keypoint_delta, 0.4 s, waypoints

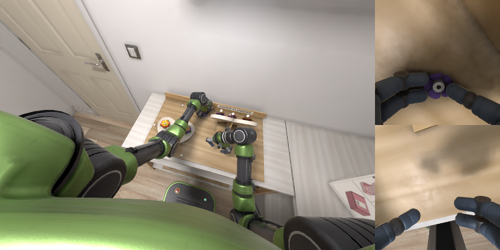R 171 700 262, 0 100 0, 90 0 -44, 42, tips 0 -30 130, 12 29 131, -12 29 131. L 128 800 566, 1 100 0, 90 -1 45, 21, tips 0 19 129, 12 -19 131, -12 -19 131. Base. Camera 811, 0 86 51, 100 0 0

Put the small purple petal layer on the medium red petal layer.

R500500500504500499496500503t500500500i500500500m500500500 L499495500486500493515500507t500498499i500504499m500502499 B500500500
